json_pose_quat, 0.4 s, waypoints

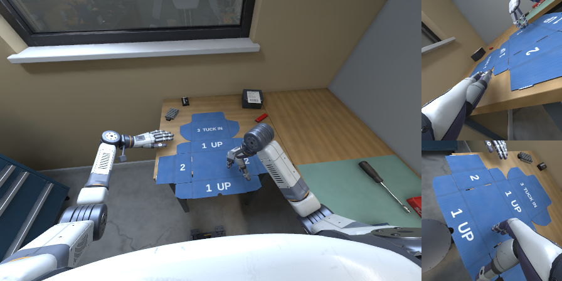R 396 -155 923, -39 -14 -91, 78 47 -41, 96, tips 15 -12 123, 21 101 126, 4 106 125, -13 107 122, -28 104 102. L 604 217 847, 11 -29 -95, -36 88 -31, 30, tips 55 -104 74, 27 -143 97, 4 -154 102, -18 -145 97, -40 -122 85. Base. Head -7 52. Camera 124 -7 1502, 61 -7 -79, -12 -99 0
{"right": {"position": [0.396, -0.155, 0.923], "rotation": [0.140, -0.489, -0.846, 0.162], "gripper": 0.096, "thumb": [0.015, -0.012, 0.123], "index": [0.021, 0.101, 0.126], "middle": [0.004, 0.106, 0.125], "ring": [-0.013, 0.107, 0.122], "little": [-0.028, 0.104, 0.102]}, "left": {"position": [0.604, 0.217, 0.847], "rotation": [0.028, -0.189, 0.969, -0.155], "gripper": 0.030, "thumb": [0.055, -0.104, 0.074], "index": [0.027, -0.143, 0.097], "middle": [0.004, -0.154, 0.102], "ring": [-0.018, -0.145, 0.097], "little": [-0.040, -0.122, 0.085]}, "base": [0.000, 0.000, 0.000], "head": [-0.117, 0.909]}

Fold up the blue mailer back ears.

{"right": {"position": [0.319, -0.123, 0.911], "rotation": [0.207, -0.537, -0.799, 0.173], "index": [0.021, 0.106, 0.124]}, "left": {"position": [0.611, 0.212, 0.823], "rotation": [0.028, -0.135, 0.969, -0.205], "thumb": [0.056, -0.103, 0.075], "index": [0.026, -0.143, 0.097], "ring": [-0.018, -0.144, 0.098]}}
